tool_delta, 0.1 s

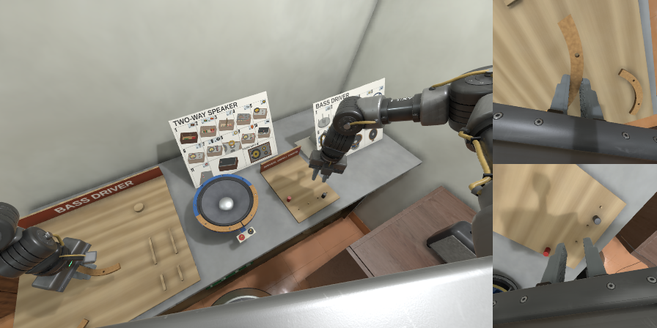R 272 632 425, 0 100 0, 97 0 -26, 26. L -449 643 114, 0 100 0, -16 0 -99, 16. Base. Camera 763, 0 79 61, 100 0 0

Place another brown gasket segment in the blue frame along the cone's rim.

R500500500 L538454484500500531494 B500500500
